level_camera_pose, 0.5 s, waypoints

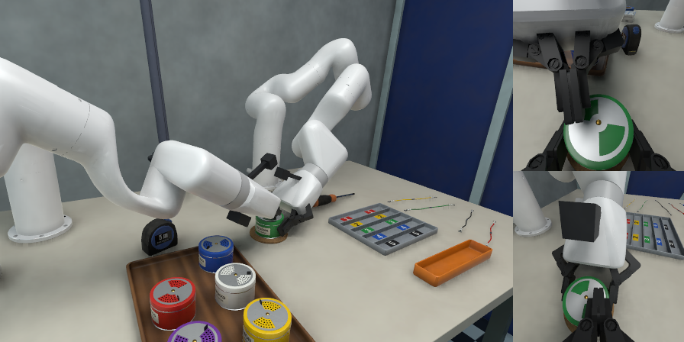R 46 304 640, 54 56 63, 76 0 -65, 0. L 58 351 678, -64 56 -53, -64 0 77, 69. Camera 381, 1 31 95, 100 -4 0
R512576410554556563576500435000 L514588420436556447436500577069

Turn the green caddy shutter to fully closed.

R512575410554556563576500435000 L514588420436556447436500577059
